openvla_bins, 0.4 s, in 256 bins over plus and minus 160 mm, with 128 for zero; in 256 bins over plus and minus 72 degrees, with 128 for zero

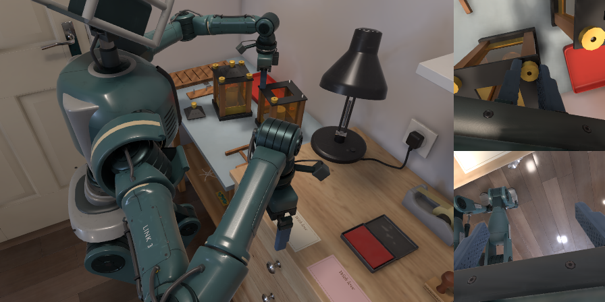R 83 138 693, 0 75 66, 30 63 -72, 110. L 128 -242 1223, 0 75 66, 13 -66 74, 21. Base. Camera 1597, 0 -75 -67

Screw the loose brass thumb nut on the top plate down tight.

128 128 128 128 128 128 255 127 128 128 128 70 76 73 128 128 128
